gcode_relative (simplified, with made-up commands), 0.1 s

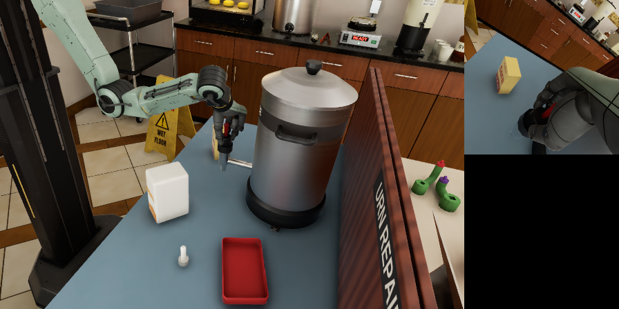R 624 88 198, 0 0 -100, 20 98 0, 28, tips 21 32 148, 32 79 149, 7 79 150, -13 52 68. Camera 902 -739 726, -24 79 -56, 94 34 7

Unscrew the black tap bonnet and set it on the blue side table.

G91 G1 X0.0 Y0.0 Z0.0 A0.0 B0.1 C0.3 S13.1
M100 (thumb) -0.3 -1.0 1.0
